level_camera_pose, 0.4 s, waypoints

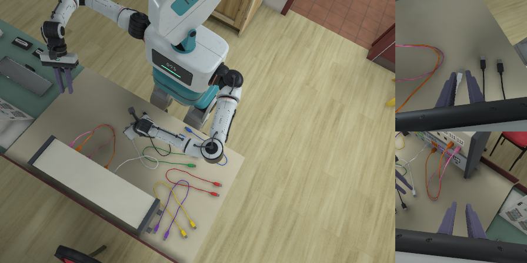R -434 1070 599, 0 87 -50, -100 0 0, 24. L -173 1259 517, -37 87 34, 68 0 73, 24. Base. Camera 2099, 13 92 37, 99 -13 0
R391768400500587450400500500024 L457815379463587534568500573024 B500500500

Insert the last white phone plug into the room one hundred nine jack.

L455821377478587545590500544024
